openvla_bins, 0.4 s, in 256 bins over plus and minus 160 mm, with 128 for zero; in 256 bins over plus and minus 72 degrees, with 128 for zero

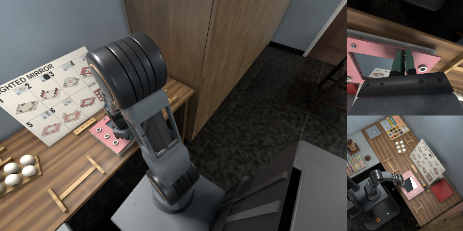R -203 94 710, 1 61 79, -17 78 -60, 7. Base. Head -55 53. Camera 1454, 0 -61 -80

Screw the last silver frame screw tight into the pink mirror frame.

128 128 128 129 151 158 60 128 128 128 128 128
